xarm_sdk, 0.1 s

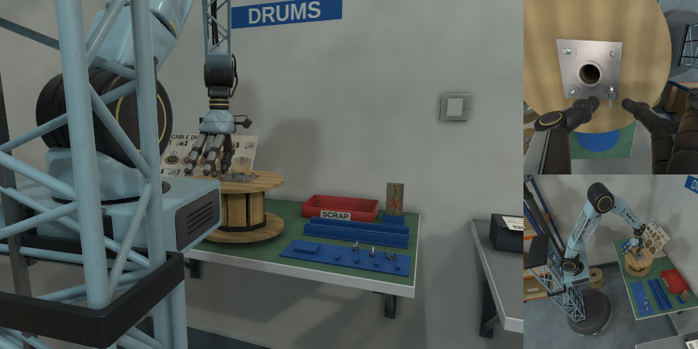R 647 96 1023, -5 1 -100, -99 10 5, 36, tips 0 -31 176, 30 121 160, 0 29 178, -30 119 162. Base. Camera -392 -372 1231, 93 30 -20, 30 -95 -1
arm.set_servo_cartesian([647.4, 95.6, 1023.4, 177.0, 0.4, -95.8])
arm.set_gripper_position(203)
arm.move_thumb(0.0, -31.1, 176.1)
arm.move_index(30.3, 120.9, 160.3)
arm.move_middle(0.0, 28.6, 178.0)
arm.move_ring(-30.3, 119.1, 162.0)
base.move(0.0, 0.0, 0.0)

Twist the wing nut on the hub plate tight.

arm.set_servo_cartesian([647.2, 95.2, 1023.8, 176.7, 0.3, -95.8])
arm.set_gripper_position(225)
arm.move_thumb(0.0, -32.6, 176.1)
arm.move_index(30.3, 124.3, 157.5)
arm.move_middle(0.0, 30.9, 178.0)
arm.move_ring(-30.3, 124.1, 157.8)
base.move(-0.1, 0.0, 0.0)
